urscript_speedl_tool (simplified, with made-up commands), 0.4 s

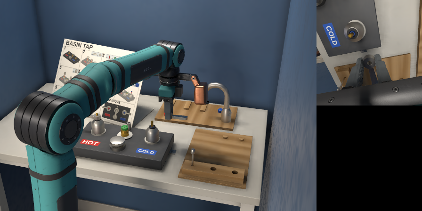R 34 695 1226, 0 100 0, 25 -1 97, 24. Camera 837, 0 47 88, 100 0 0

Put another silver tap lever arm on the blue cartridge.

speedl(in_tool([0.088, -0.041, 0.003, 0.00, 0.01, 0.02]), a=5)
rq_move(253)
